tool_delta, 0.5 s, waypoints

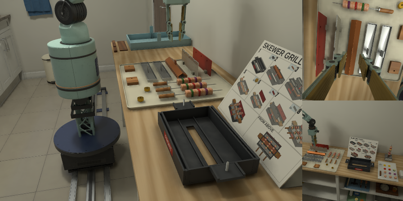R 120 288 1306, 0 100 0, -98 0 -18, 40. Base. Camera 482, -1 45 89, 100 3 0

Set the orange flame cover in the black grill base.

R500500575500500500500
